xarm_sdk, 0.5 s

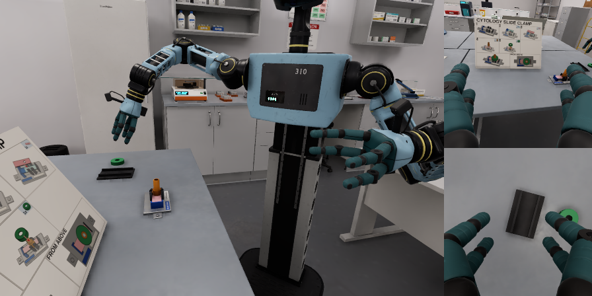R 398 -497 1005, 34 -22 -91, -55 -83 0, 65, tips 19 -41 131, 19 40 131, -19 41 131, -19 -41 131. L 483 196 1104, 57 -81 -11, -81 -58 7, 112, tips 19 66 131, 19 -66 131, -19 -66 131, -19 66 131. Base. Camera 949 235 1256, -82 -47 -32, -51 86 3
right.set_servo_cartesian([397.8, -497.3, 1005.4, -179.9, -24.3, -33.5])
right.set_gripper_position(496)
right.move_thumb(18.5, -41.0, 131.1)
right.move_index(18.6, 40.4, 131.3)
right.move_middle(-18.6, 41.4, 131.4)
right.move_ring(-18.6, -41.3, 131.3)
left.set_servo_cartesian([483.1, 195.9, 1104.1, 147.5, -82.2, -22.2])
left.set_gripper_position(850)
left.move_thumb(18.6, 66.1, 131.0)
left.move_index(18.6, -66.2, 131.0)
left.move_middle(-18.6, -66.2, 131.0)
left.move_ring(-18.6, 66.2, 131.0)
base.move(0.0, 0.0, 0.0)

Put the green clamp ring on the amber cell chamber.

right.set_servo_cartesian([351.6, -614.8, 940.8, -180.2, -24.7, -38.6])
right.set_gripper_position(533)
right.move_thumb(18.5, -43.4, 131.1)
right.move_index(18.6, 42.9, 131.3)
right.move_middle(-18.6, 43.0, 131.4)
right.move_ring(-18.6, -43.0, 131.3)
left.set_servo_cartesian([483.1, 195.7, 1104.1, 147.7, -82.2, -22.4])
base.move(0.1, 0.0, 0.0)
